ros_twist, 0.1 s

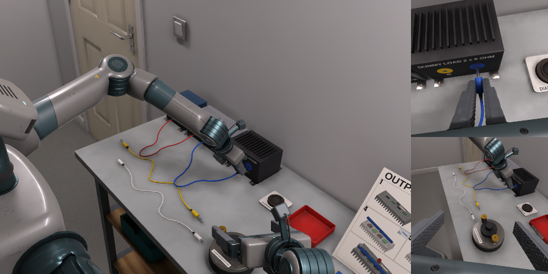R 451 -281 290, 32 78 -53, 89 -44 -10, 128. L 788 60 61, 53 0 -85, 0 -100 0, 13. Base. Camera -30 -678 974, 54 61 -58, 77 -64 3

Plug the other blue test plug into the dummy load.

right_twist: {linear: {x: 0.000, y: 0.000, z: 0.000}, angular: {x: 0.00, y: 0.00, z: 0.00}}
right_gripper: {position: 0.128}
left_twist: {linear: {x: 0.069, y: 0.002, z: 0.005}, angular: {x: 0.00, y: 0.00, z: 0.00}}
left_gripper: {position: 0.000}
cmd_vel: {linear: {x: 0.000, y: 0.000}, angular: {z: 0.00}}
